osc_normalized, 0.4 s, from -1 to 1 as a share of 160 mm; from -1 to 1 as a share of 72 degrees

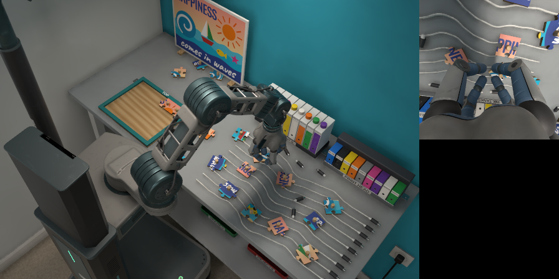R 422 -304 67, 0 1 -100, 65 76 0, 22, tips 0 -20 157, 20 0 157, 0 20 157, -20 0 157. Base. Camera -429 -682 1270, 51 37 -77, 60 -80 1

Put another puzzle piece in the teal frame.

[-0.021, -0.431, -0.029, -0.003, 0.003, 0.207, 0.73, 0.000, 0.000, 0.000, 0.000, 0.000, 0.000, 0.000, 0.000, 0.000, 0.000, 0.000, 0.000, 0.000, 0.000, 0.000]
